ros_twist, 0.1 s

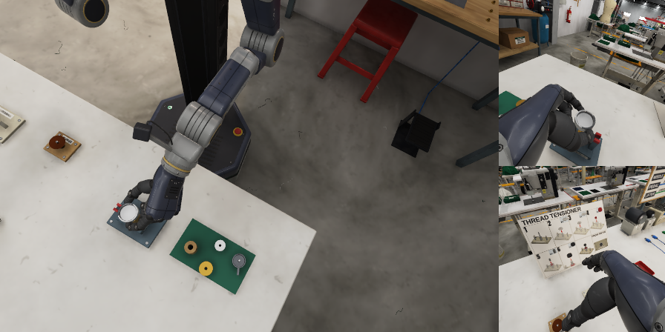R 395 -254 279, 44 40 -80, 59 -80 -7, 96, tips 15 -12 123, 21 106 124, 4 106 125, -13 107 122, -28 104 102. L 521 124 117, 39 -66 -65, -86 -51 0, 20, tips 15 -23 124, 15 -72 125, 6 -44 63, -10 -41 57, -22 -41 52. Base. Camera 571 343 724, -36 -3 -93, -33 94 9

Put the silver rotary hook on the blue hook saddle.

right_twist: {linear: {x: 0.000, y: 0.000, z: 0.000}, angular: {x: 0.00, y: 0.00, z: 0.00}}
right_gripper: {position: 0.096}
right_thumb: {thumb_x: 0.000, thumb_y: 0.000, thumb_z: 0.000}
right_index: {index_x: 0.000, index_y: 0.000, index_z: 0.000}
right_middle: {middle_x: 0.000, middle_y: 0.000, middle_z: 0.000}
right_ring: {ring_x: 0.000, ring_y: 0.000, ring_z: 0.000}
right_little: {little_x: 0.000, little_y: 0.000, little_z: 0.000}
left_twist: {linear: {x: -0.003, y: -0.021, z: -0.045}, angular: {x: 0.00, y: 0.00, z: 0.00}}
left_gripper: {position: 0.005}
left_thumb: {thumb_x: 0.000, thumb_y: 0.000, thumb_z: 0.000}
left_index: {index_x: 0.000, index_y: 0.000, index_z: 0.000}
left_middle: {middle_x: 0.000, middle_y: 0.000, middle_z: 0.000}
left_ring: {ring_x: 0.004, ring_y: -0.016, ring_z: -0.007}
left_little: {little_x: -0.003, little_y: -0.010, little_z: -0.009}
cmd_vel: {linear: {x: 0.000, y: 0.000}, angular: {z: 0.00}}
